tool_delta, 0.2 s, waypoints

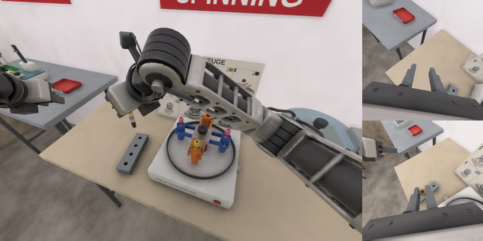R -134 223 289, -54 70 46, 65 0 76, 15. L -383 254 351, -16 71 69, 97 0 23, 34. Base. Head -1 44. Camera 491, 0 69 73, 100 0 0

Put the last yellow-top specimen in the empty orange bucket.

R496547471491500509497 L500500500 B500500500 E500499
